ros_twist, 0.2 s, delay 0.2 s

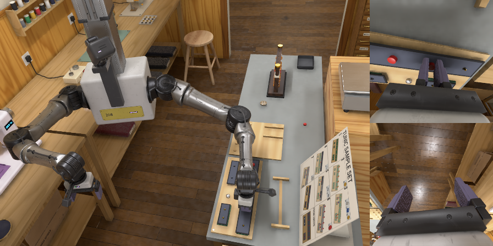R 576 -71 237, 0 0 -100, 0 -100 0, 94. L 552 540 39, 0 0 -100, 96 -27 0, 15. Base. Camera 1348 426 1243, -74 -8 -66, 1 99 -12

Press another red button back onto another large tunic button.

right_twist: {linear: {x: 0.000, y: 0.000, z: 0.000}, angular: {x: 0.00, y: 0.00, z: 0.00}}
right_gripper: {position: 0.094}
left_twist: {linear: {x: 0.000, y: 0.000, z: 0.000}, angular: {x: 0.00, y: 0.00, z: 0.00}}
left_gripper: {position: 0.009}
cmd_vel: {linear: {x: 0.000, y: 0.000}, angular: {z: 0.00}}
